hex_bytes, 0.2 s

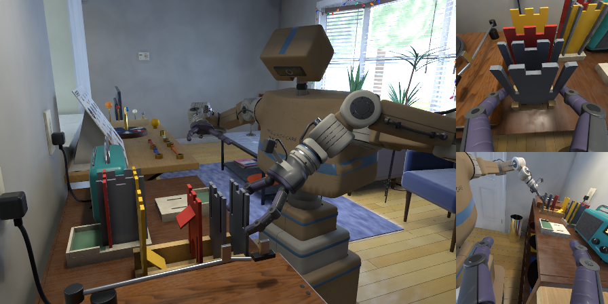R -68 247 1126, 29 23 -93, -93 -17 -33, 126, tips 0 -74 146, 0 74 147. L 27 272 560, -75 61 -25, -32 0 95, 84, tips 0 54 146, 0 -46 147. Base. Camera 372, 0 25 97, 100 0 0

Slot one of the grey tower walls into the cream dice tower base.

8008008008008008000008008008008008008008008008008008008007618007F27FD8007DE814800800800
